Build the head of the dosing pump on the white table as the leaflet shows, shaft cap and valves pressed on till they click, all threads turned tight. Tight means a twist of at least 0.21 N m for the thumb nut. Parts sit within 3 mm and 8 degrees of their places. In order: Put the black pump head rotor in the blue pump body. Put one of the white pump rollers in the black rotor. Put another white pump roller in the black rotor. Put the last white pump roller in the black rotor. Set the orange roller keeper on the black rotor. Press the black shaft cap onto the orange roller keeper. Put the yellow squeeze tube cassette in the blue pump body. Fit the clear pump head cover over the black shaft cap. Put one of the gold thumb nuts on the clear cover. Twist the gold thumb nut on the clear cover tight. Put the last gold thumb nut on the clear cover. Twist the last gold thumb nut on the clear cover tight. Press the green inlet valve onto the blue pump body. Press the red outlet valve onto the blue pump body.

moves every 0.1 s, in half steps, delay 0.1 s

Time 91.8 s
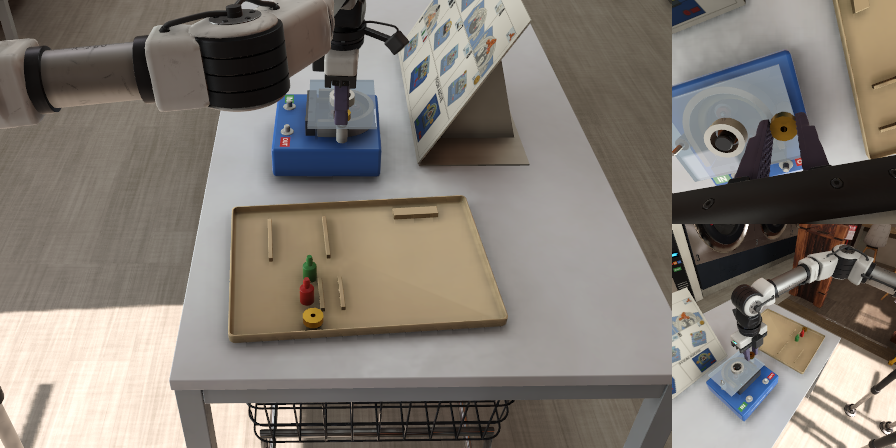C541 R503667502501600500484500401025e476598417

R500502500499618502500
R500502500499618502500
R498502499500616500500
R500502497499616502500
R500502497499616502500
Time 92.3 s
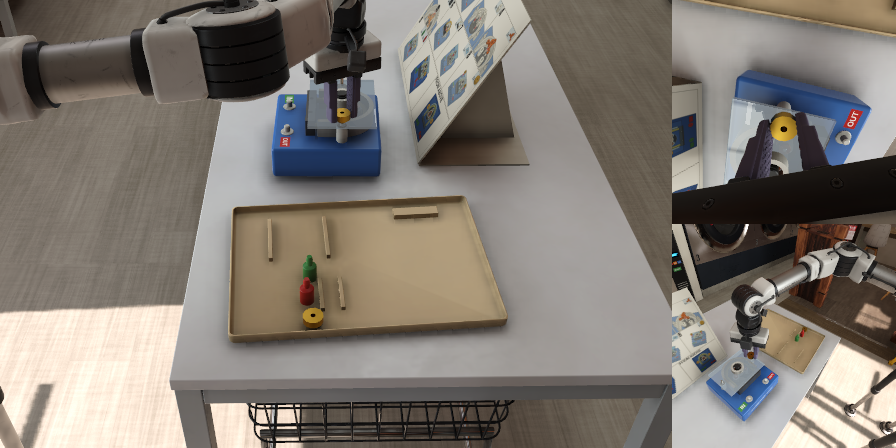C541 R503667502501600500407501464025e475595417

R498502499499616502500
R498502499499616502500
R498502499499618502500
R498502499499618502500
R498502499499616502500
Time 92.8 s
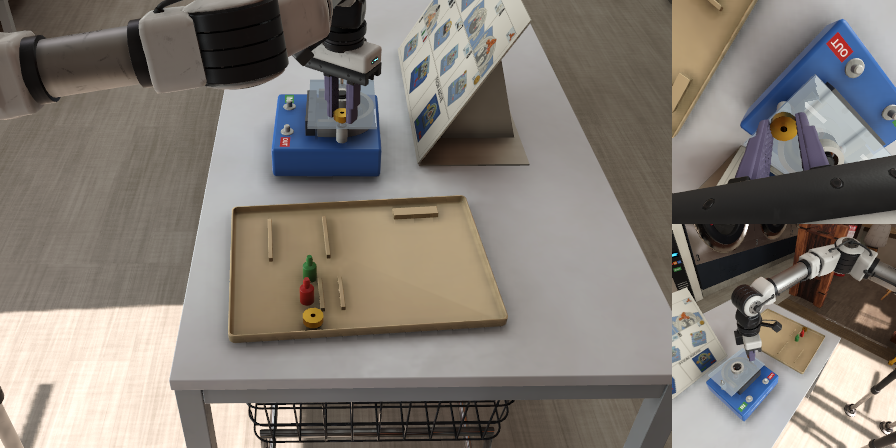C541 R503667502501600500422501563025e475592418

R498502499499616502500
R498502499499618502500
R498502499499618502500
R498502499499616502500
R498502499499616502500
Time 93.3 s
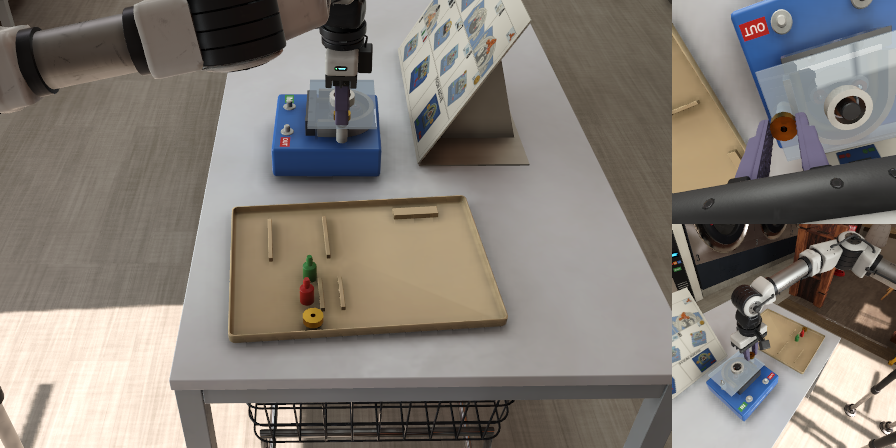C541 R503667502501600500515500599025e474588419

R498502499499616502500
R498502499499616502500
R498502499500614500500
R498502499500604500500
R498502499500588503510
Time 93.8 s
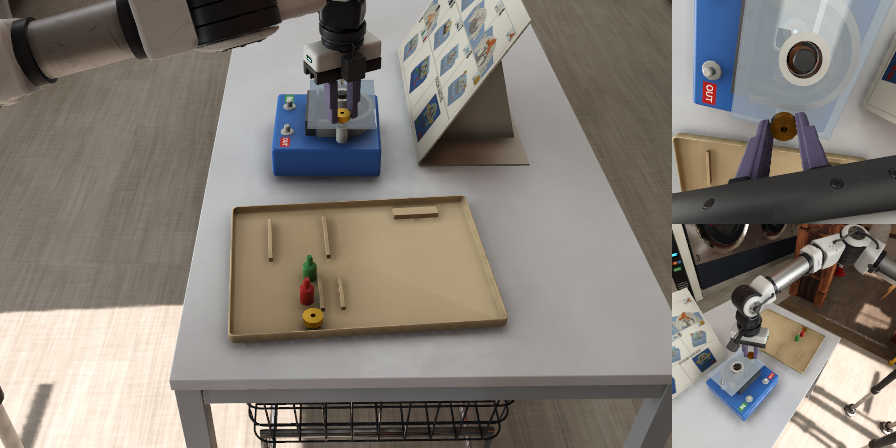C541 R503667502501600500592499538025e473583421

R498502499502552501500
R498502499500520500500
hold
hold
hold
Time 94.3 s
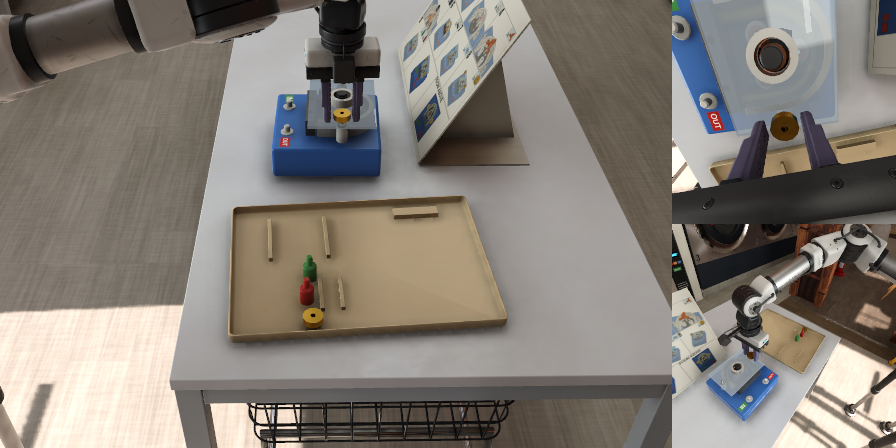C541 R503667502501600500600499507035e472581422

R502500501500492500500
R502500501500454500500
R500500500500410500500
R500498500500388500500
R500498500502384501500
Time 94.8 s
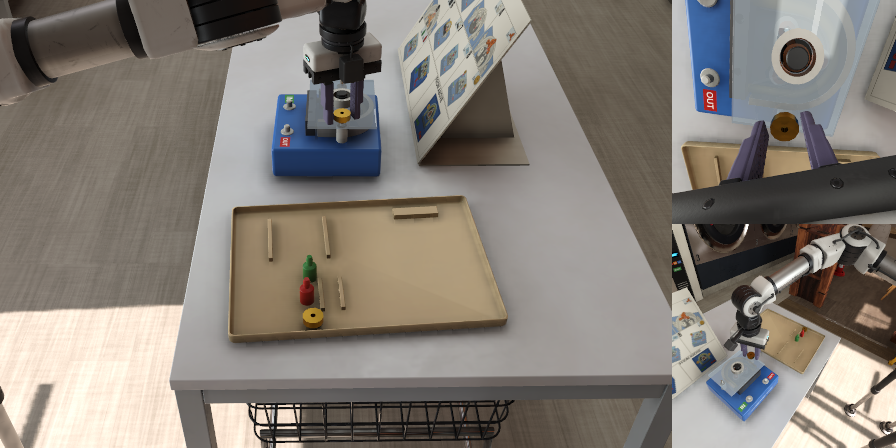C541 R503667502501600500588499547035e473583421

R500500500500384500500
R500500500500384500500
R499500502500384500500
R502500501502384501500
R500500500502382501500
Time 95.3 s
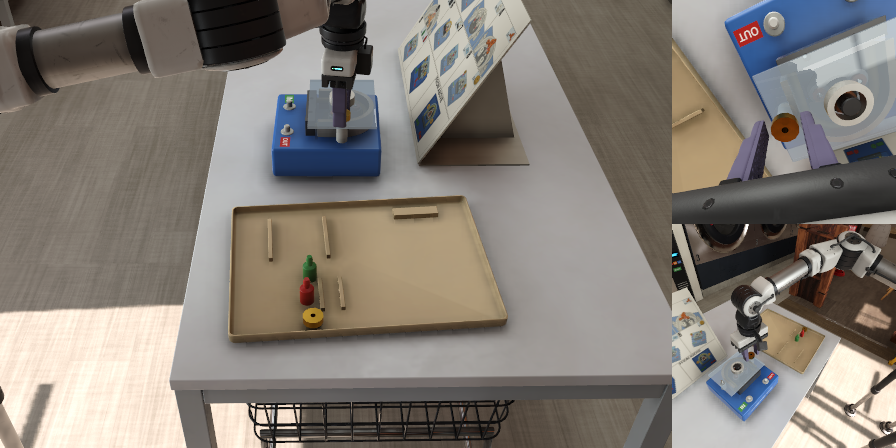C541 R503667502501600500504500600035e474588419

R500502500500382500500
R500500500501384498500
R500500500501384498500
R500500500500384500500
R500500500500384500500
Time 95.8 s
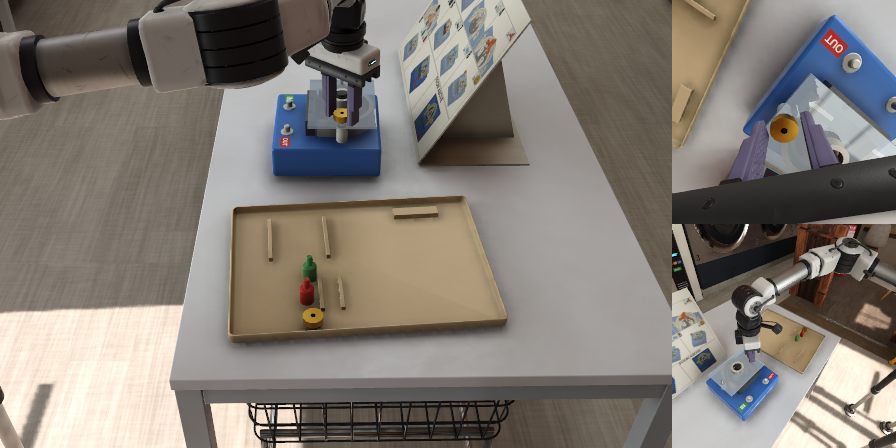C541 R503667502501600500416501554035e475592418

R500500500502384501500
R500500500502384501500
R502500501500384500500
R500500500500382500500
R500500500500382500500
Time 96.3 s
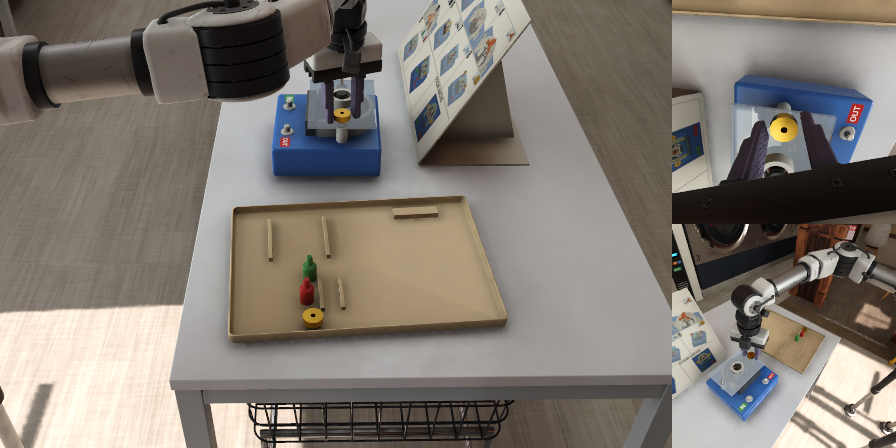C541 R503667502501600500411501454035e475595417

R500500500500384500500
R500500500500384500500
R500500500500384500500
R500500500500384500500
R499500502500384500500
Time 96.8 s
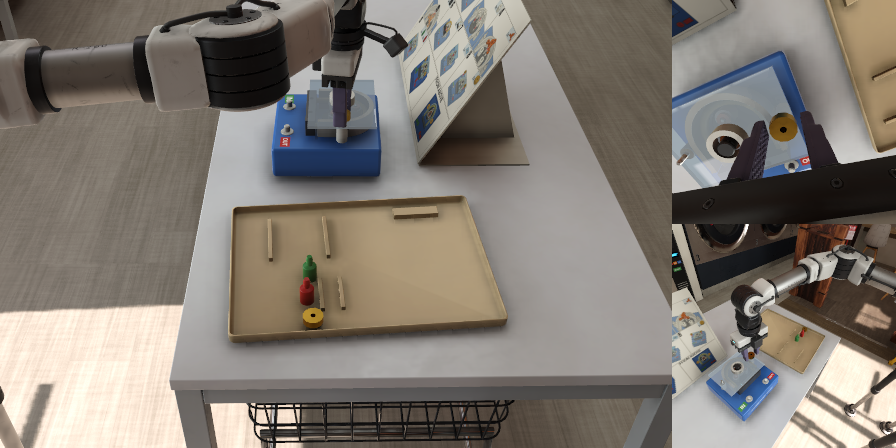C541 R503667502501600500495500400035e476598417

R500500500502384501500
R500500500502384501500
R501502498500396500500
R500500500500414500500
R499500502500448500500
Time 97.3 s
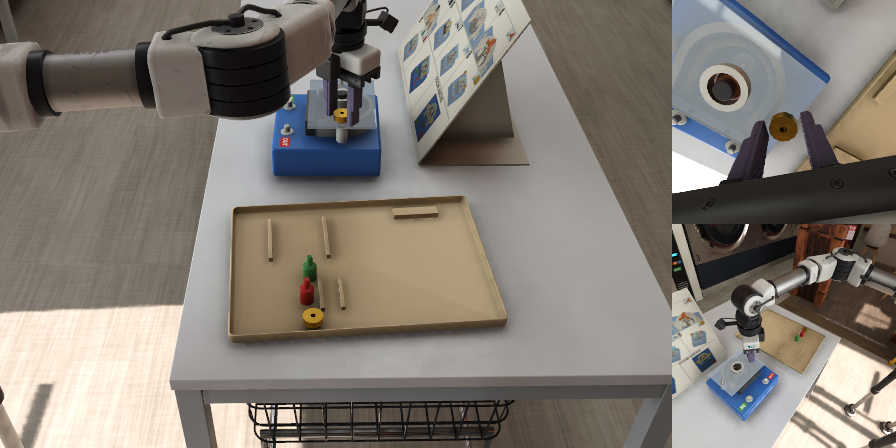C541 R503667502500600500580500440035e476600417

hold
hold
R500500500500500500465
hold
hold
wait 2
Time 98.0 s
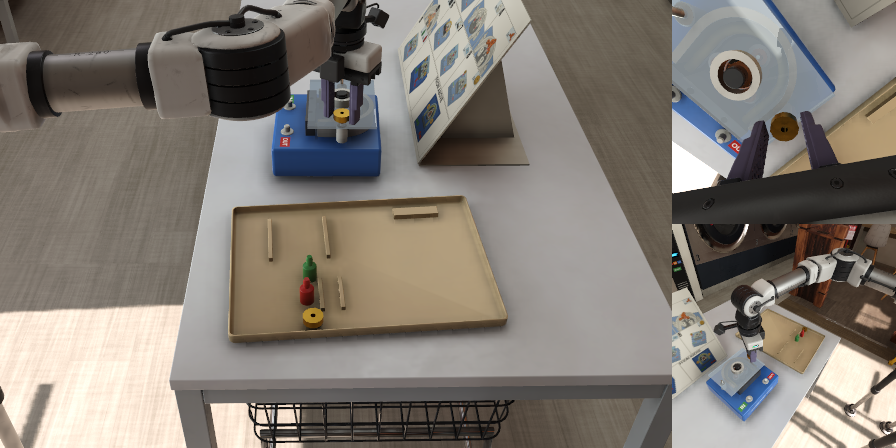C541 R503667502500600500588500453030e476600417

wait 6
R498500499
hold
hold
R497500500500546500500
R497500500500592500500
R497500500500616500500
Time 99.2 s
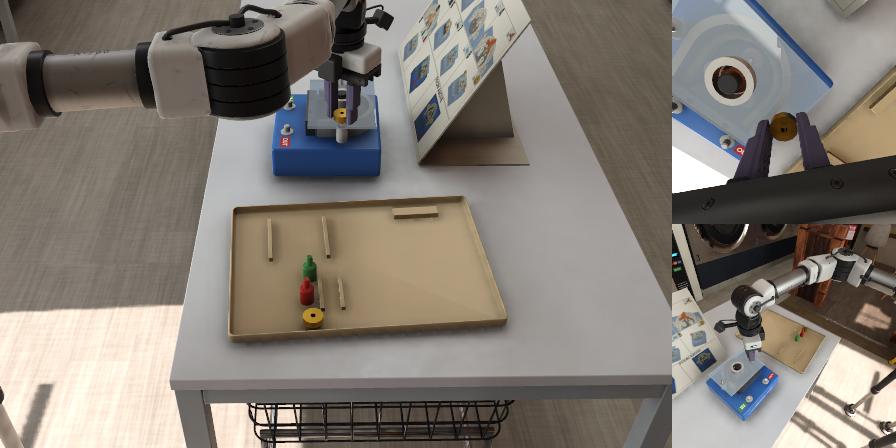C541 R503667502501600500577500436027e476600417

R498500499500618500500
R498500499499618502500
R498500499499618502500
R498500499499618502500
R498500499500618500500
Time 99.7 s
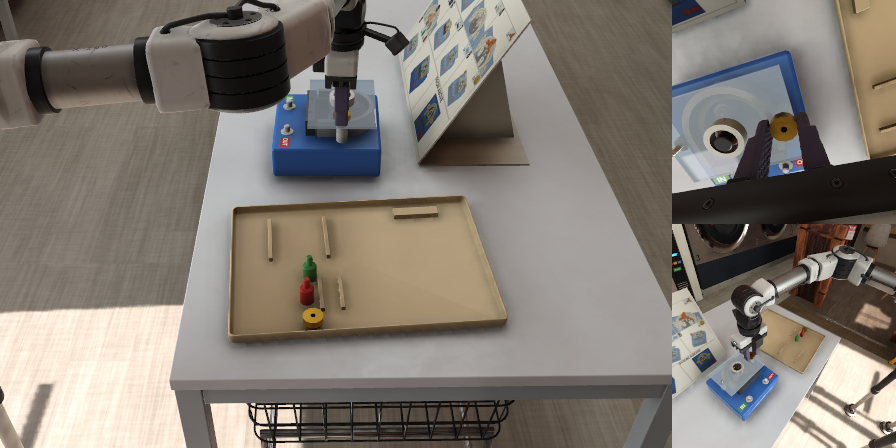C541 R503667502501600500484500401027e476598417

R498500499497618500500
R498500499499618502500
R498500499499618502500
R498500499499618502500
R498500499497618500500
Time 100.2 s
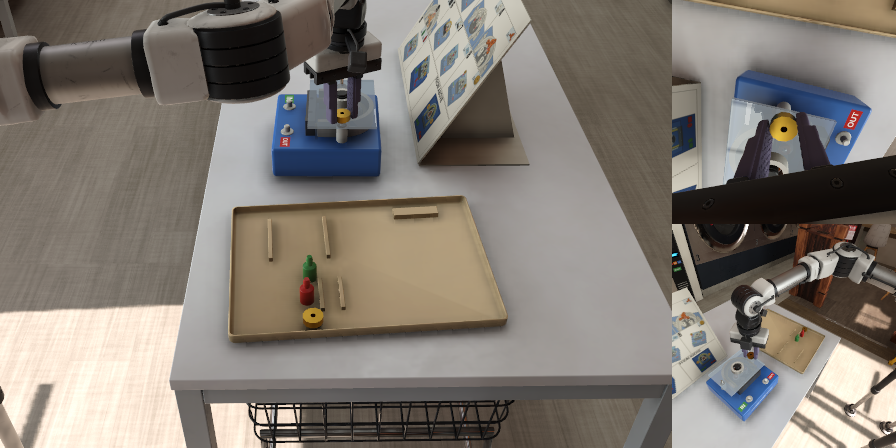C541 R503667502501600500407501464027e475596417

R497500497497616500500
R497500497499616502500
R497500497500618500500
R497500497499618502500
R497500497499616502500
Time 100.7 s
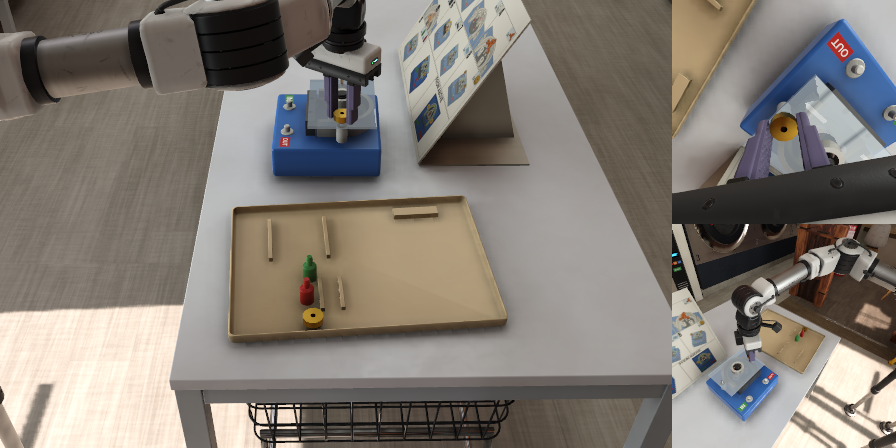C541 R503667502501600500422501563027e475592418

R497500497499616502500
R497500497499618502500
R497500497499618502500
R498500499499618502500
R501500498499616502500
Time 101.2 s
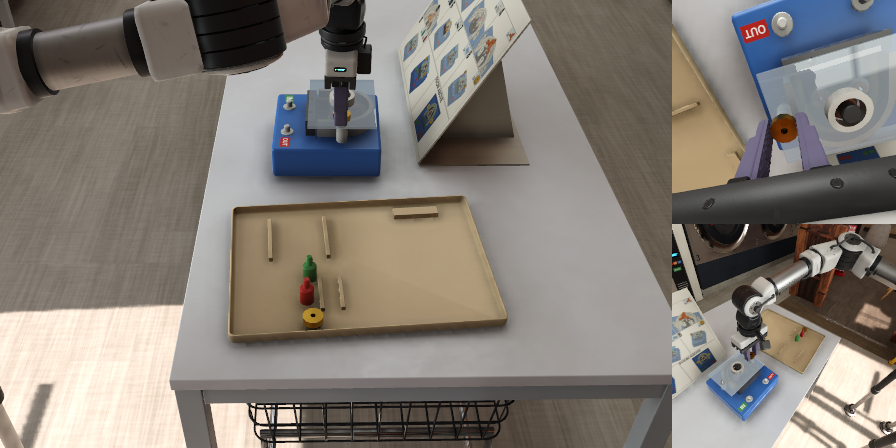C541 R503667502501600500515500599025e474589419

R500500497499616502500
R500502497497616500500
R500502497497616500500
R498502496497604500500
R498502496497586500510
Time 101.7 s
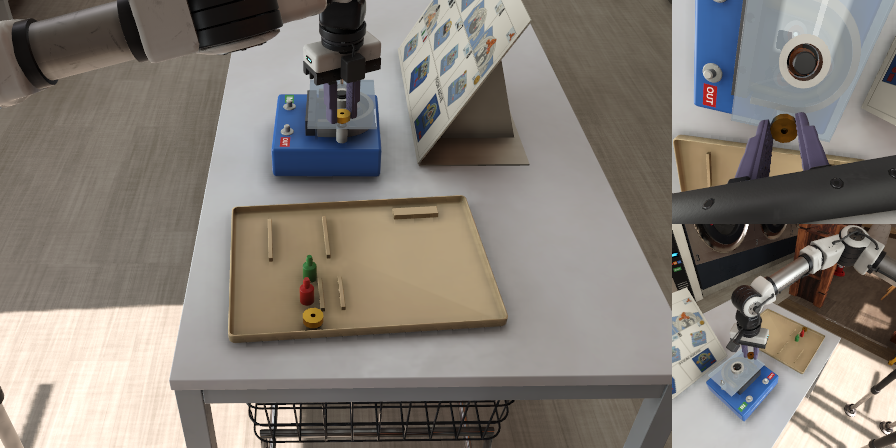C541 R503667503501600500593499538025e473584421

R498502496499552502500
R498500496499522502500
hold
hold
hold
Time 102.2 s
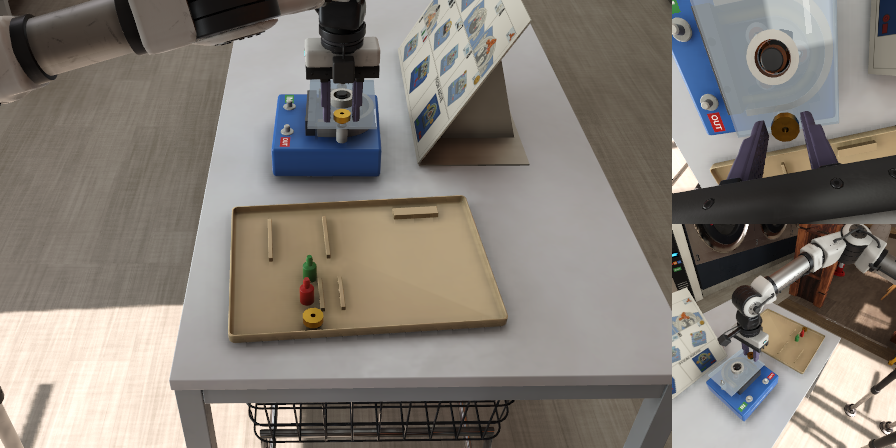C541 R503667502501600500600499507035e473582422

R500500500500490500500
R500502500500452500500
R500500500500412500500
R500500500500390500500
R500500500500384500500
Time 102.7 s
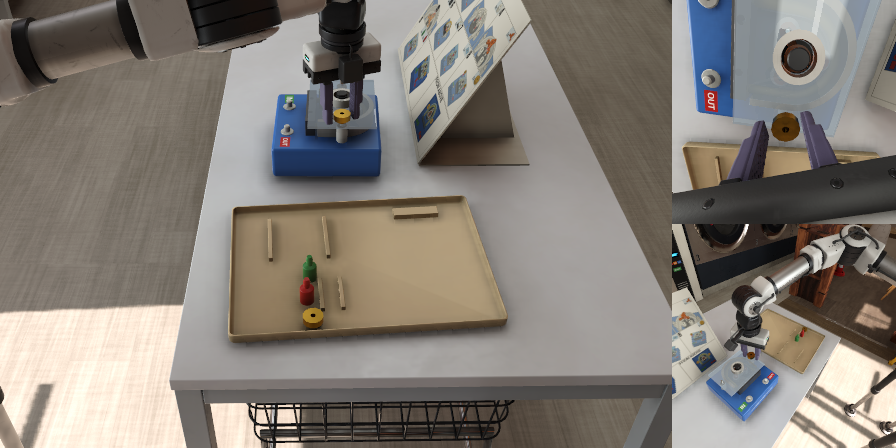C541 R503667502501600500588500547035e473583421

R500500500500382500500
R500500500500384500500
R500500500500384500500
R500500500502384501500
R500500500502382501500
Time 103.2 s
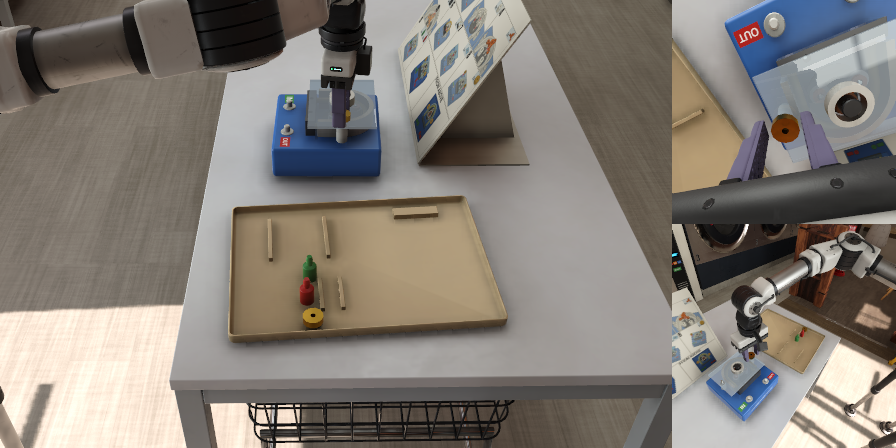C541 R503667502501600499504501600035e474588419

R500502500500382500500
R502500501501384498500
R500500500500384500500
R501500498500384500500
R500500500502384501500
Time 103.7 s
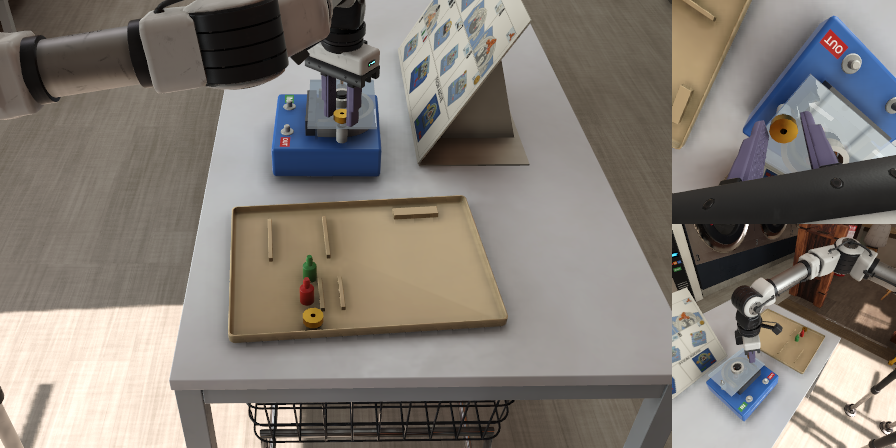C541 R503667502501600499416501554035e475592418

R500500500502384501500
R500500500500384500500
R500500500500384500500
R499500502500382500500
R500500500502382501500
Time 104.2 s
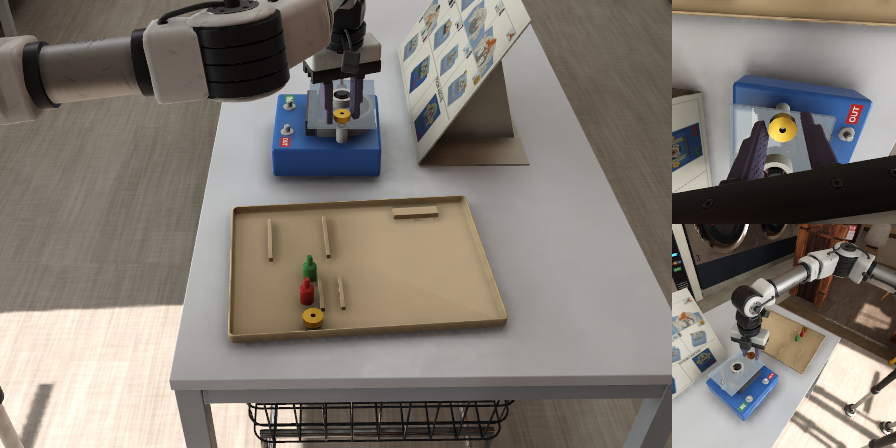C541 R503667502501600499411500454035e475595417

R500500500502384501500
R500500500500384500500
R500500500501384498500
R500500500500384500500
R500500500500384500500
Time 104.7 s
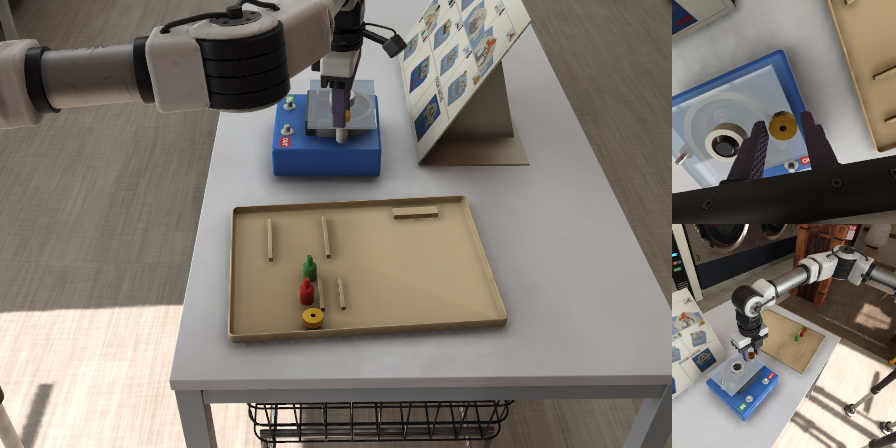C541 R503667502501600500495500400035e476598417

R500500500500384500500
R500500500500386500500
R500500500500396500500
R500500500500412500500
R500500500500448500500
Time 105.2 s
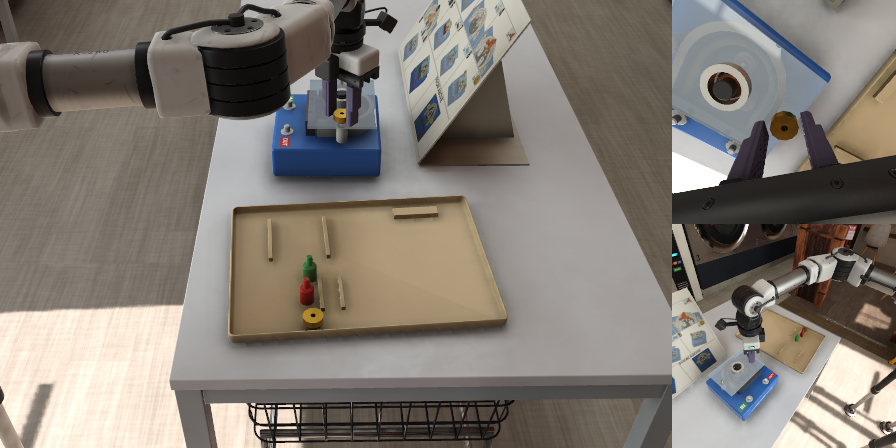C541 R503667502501600500580499440035e476600417

R500500500500480500500
hold
R500500500500500500465
hold
hold
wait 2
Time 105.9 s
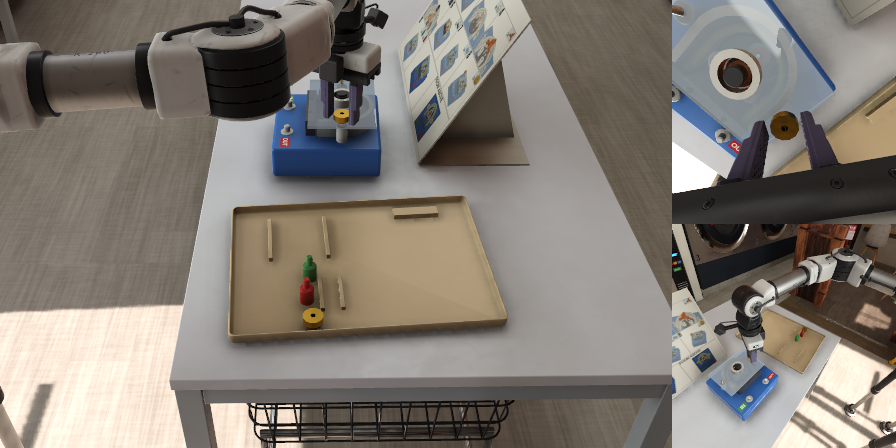C541 R503667502501600500589499454035e476600416

hold
hold
hold
R499500502500546500500
R499500502500592500500
R499500502500616500500
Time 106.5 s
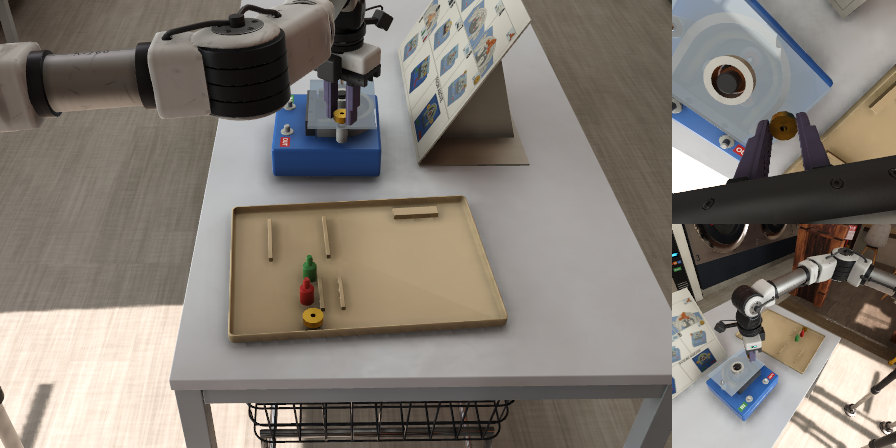C541 R503667502501600500577499436027e476600416

R500500500500616500500
R500500500500616500500
R500500500500616500500
R500500500500618500500
R500500500500618500500
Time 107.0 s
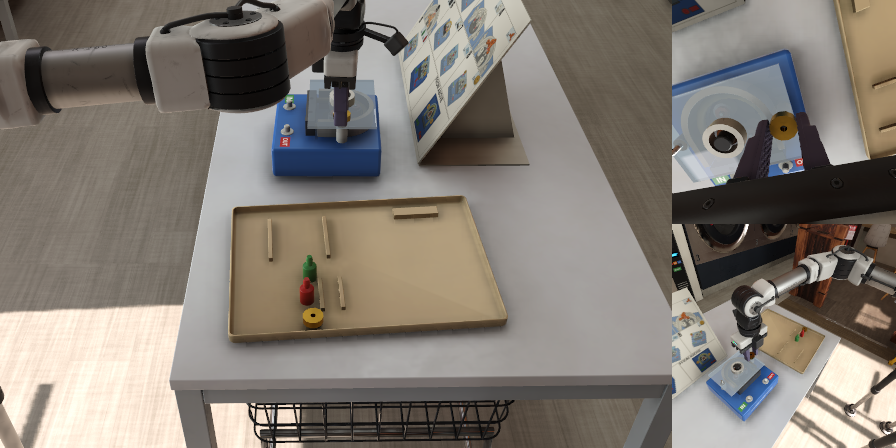C541 R503667502501600500484500401027e476598417

R498500499500616500500
R500500497500616500500
R500500497499616502500
R500500497499618502500
R498500496499618502500
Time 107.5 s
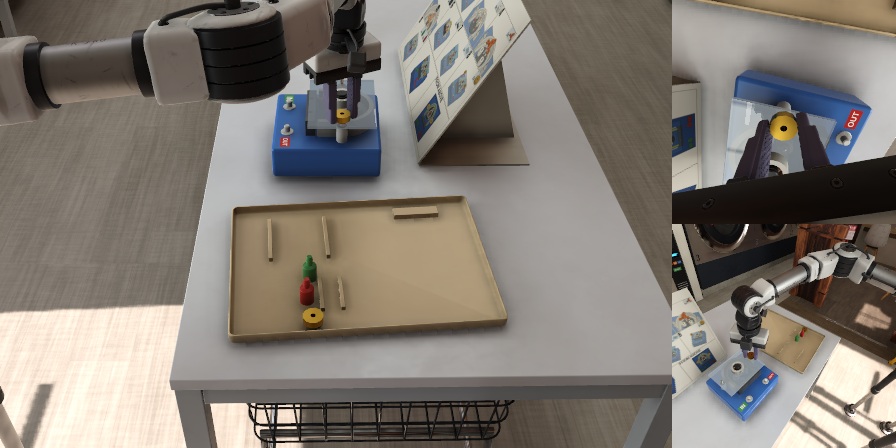C541 R503667503501600500407501464027e475596417

R498502496499616502500
R498502496499616502500
R497502497499616502500
R495502496499616502500
R495502496499616502500
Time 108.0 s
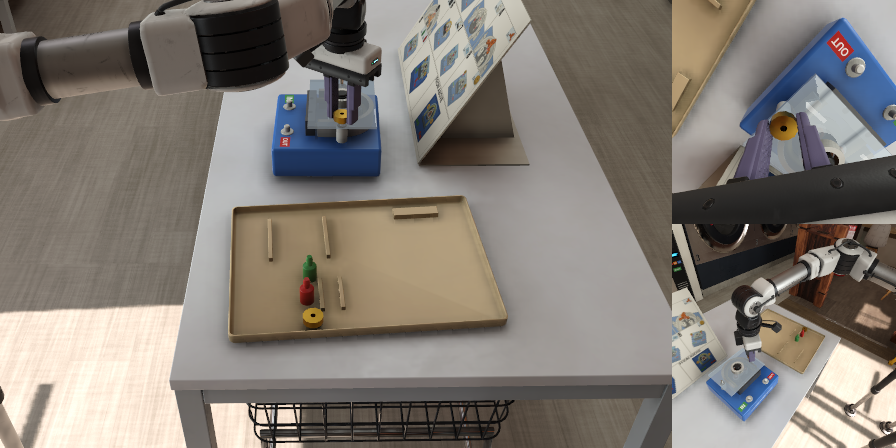C541 R503667503501600501422501563027e475593418

R495502496499618502500
R495502496497618503500
R494502498497616503500
R494502498499616502500
R496502499499616502500
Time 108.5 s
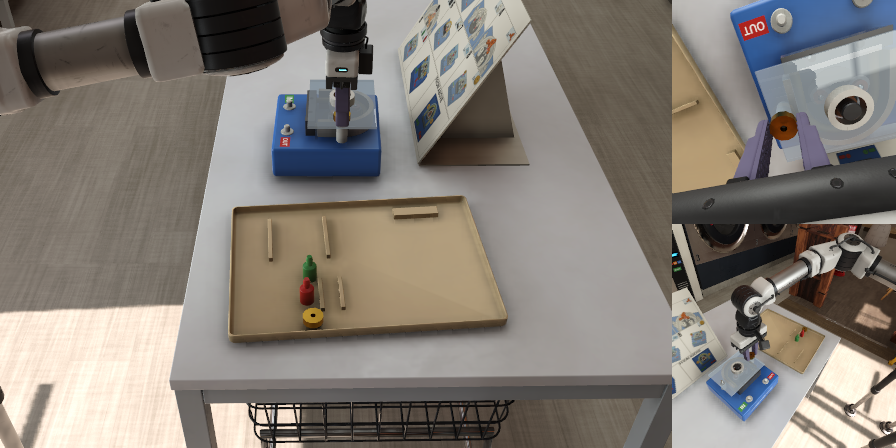C541 R503667502501600500515500599027e474589419

R496502499499616502500
R496502499499616502500
R496502499499614502500
R496502499499604502500
R497502500499586502510
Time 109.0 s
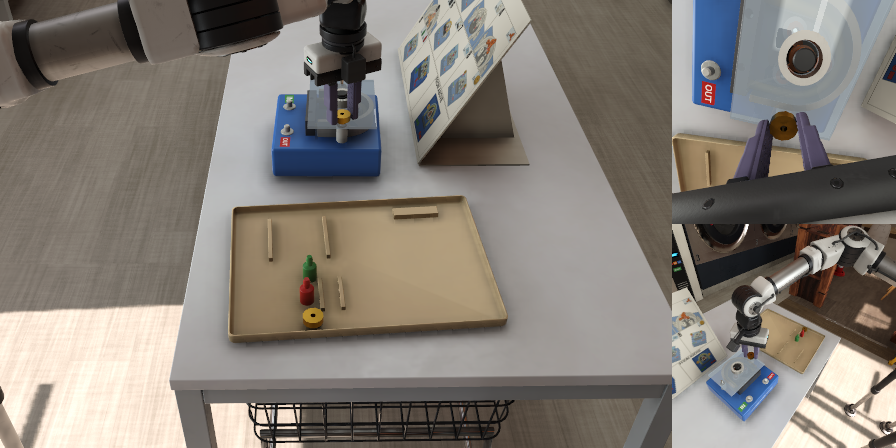C541 R503667502501600500592499538027e473584421

R497502500499552502508
hold
hold
hold
R500498500500500500500
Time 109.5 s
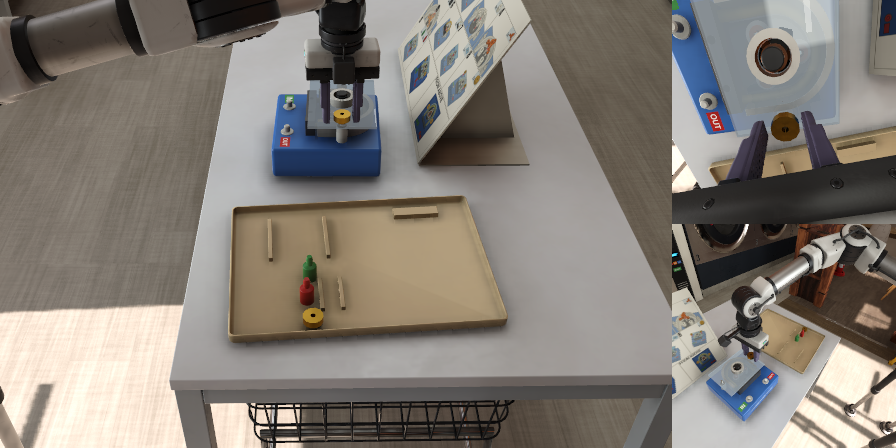C541 R503668502501600499600499508035e473582422

R500498500500492500500
R500500500502454501500
R500500500502412501500
R500500500500388500500
R500500500500384500500
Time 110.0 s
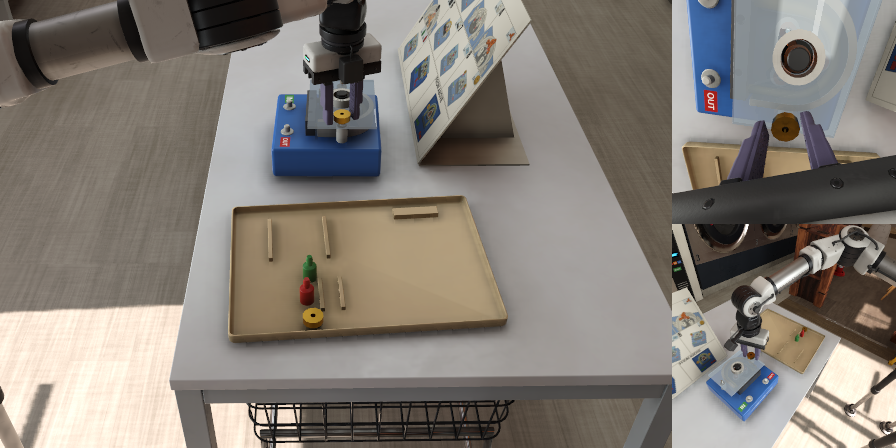C541 R503667502500600500588500547035e473584421

R500500500501384498500
R501502498500384500500
R500500500500382500500
R500500503502382501500
R500500500502384501500
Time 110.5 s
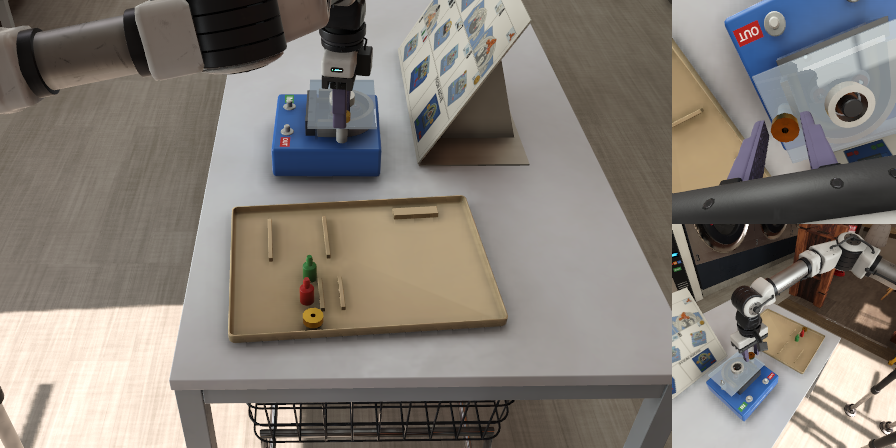C541 R503667502501600500503500600035e474589419

R501500498500384500500
R500500500501384498500
R499500502500384500500
R500500500500384500500
R500500500502384501500
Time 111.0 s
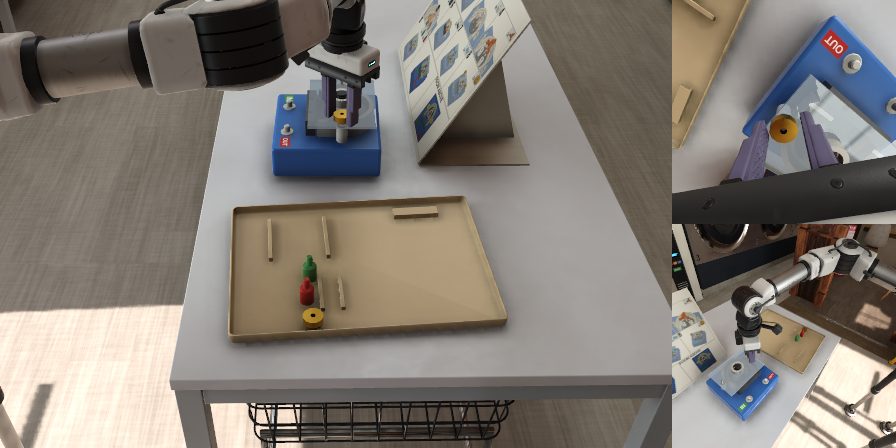C541 R503667502501600499416501554035e475593418

R498502499502384501500
R500500500500382500500
R500500500500382500500
R500500500500384500500
R500500500500384500500
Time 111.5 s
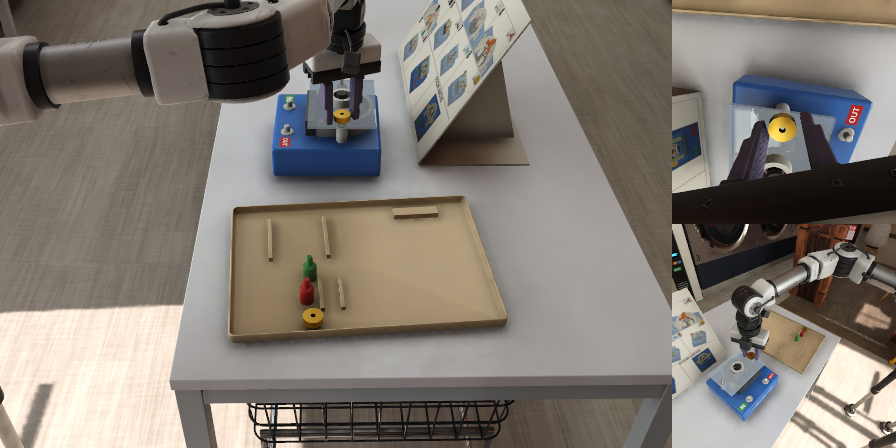C541 R503667502500600500411500454035e475596417

R500500500500384500500
R500500500502384501500
R500500500502384501500
R500500500500384500500
R500500500500382500500
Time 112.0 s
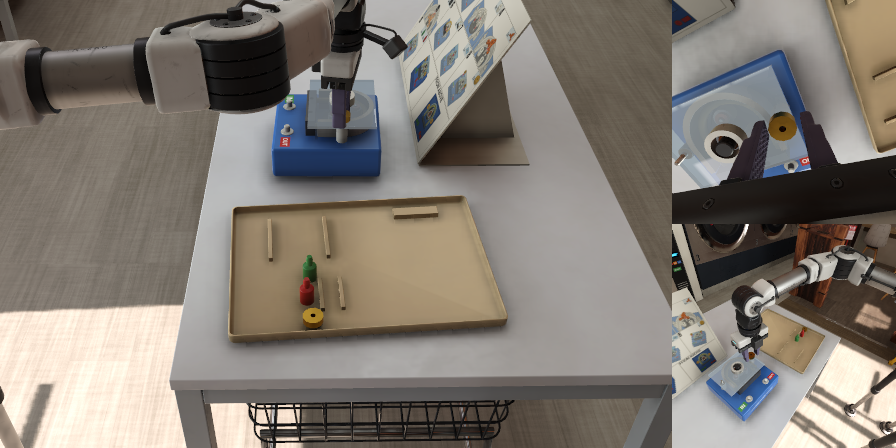C541 R503667502500600500495500400035e476598417

R500500500500382500500
R500500500500386500500
R500500500500398500500
R500500500500414500500
R500500500500448500500
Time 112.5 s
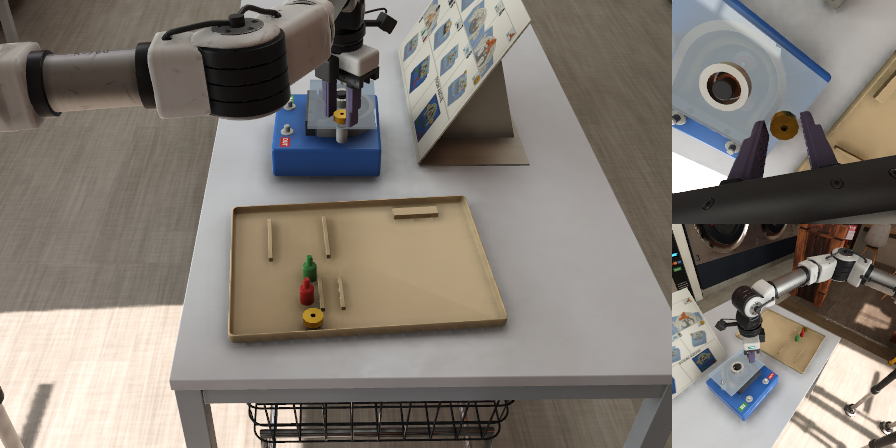C541 R503667502501600500580499440035e476600417

R500500500500480500500
hold
R502500501500500500466
hold
hold
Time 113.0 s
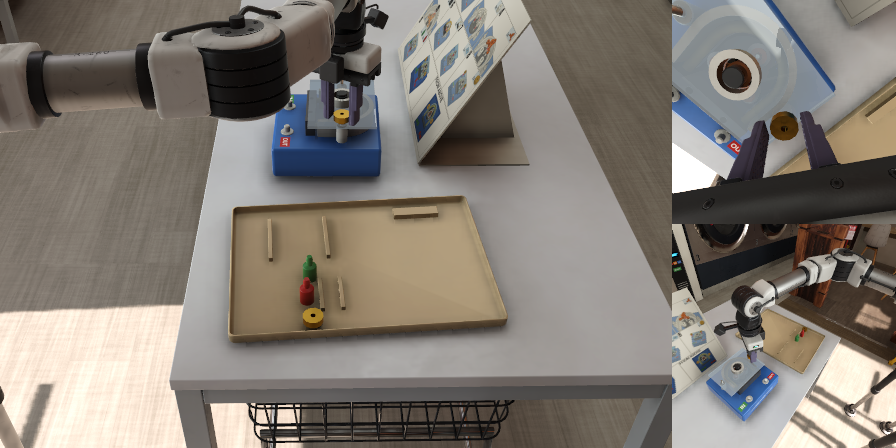C541 R503667502501600500589499454035e476600417

hold
hold
hold
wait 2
R497500500500546500500
R497500500500592500500
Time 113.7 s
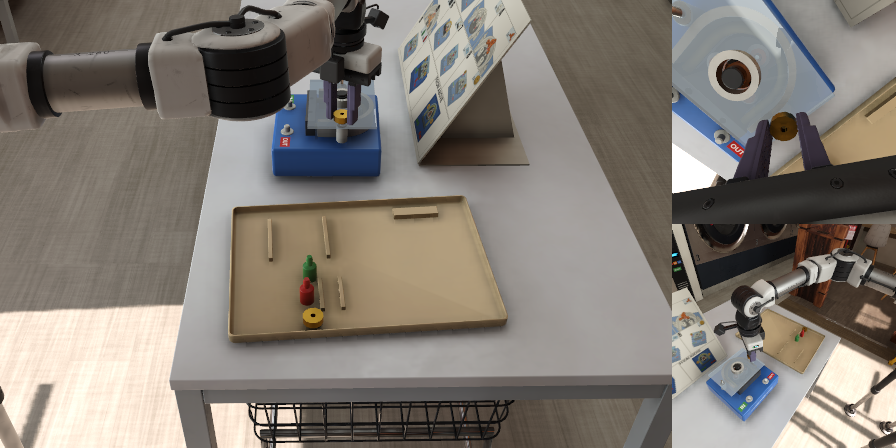C541 R503667502501600500587499452027e476600417

R497500500500616500500
R498500499500618500500
R498500499500618500500
R498500499500618500500
R498500499500618500500
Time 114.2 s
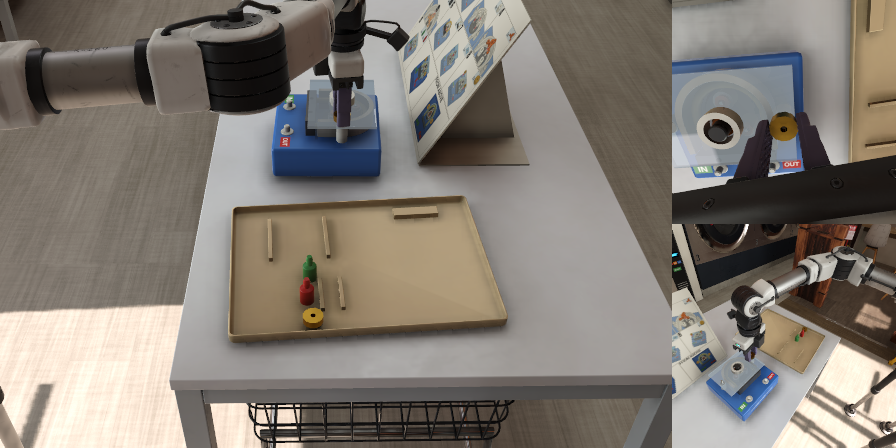C541 R503667502501600500505500400027e476599417

R498500499500618500500
R498500499500618500500
R498500499500618500500
R498500499499618502500
R498500499499618502500
